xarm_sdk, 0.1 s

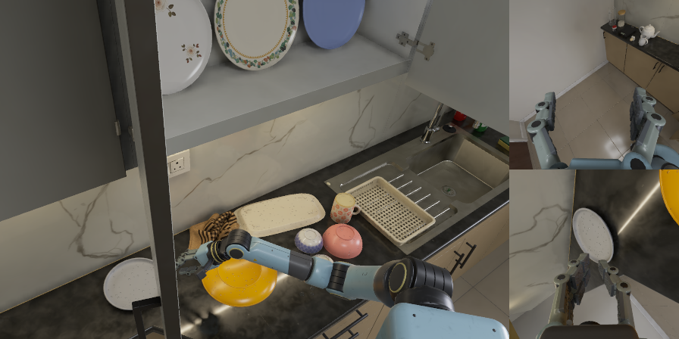R 611 -421 124, 76 5 -65, -64 22 -73, 15. L 248 496 692, 80 24 -55, 13 -96 -23, 104. Camera 332 326 1228, 8 -75 -66, -98 -17 7
right.set_servo_cartesian([611.3, -421.4, 123.6, -131.5, 11.7, -96.1])
right.set_gripper_position(121)
left.set_servo_cartesian([248.3, 496.4, 691.5, -157.3, -53.1, -10.7])
left.set_gripper_position(850)

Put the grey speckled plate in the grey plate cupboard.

right.set_servo_cartesian([630.5, -417.8, 72.3, -130.1, 4.7, -90.9])
left.set_servo_cartesian([248.2, 496.3, 691.5, -157.2, -53.1, -10.7])
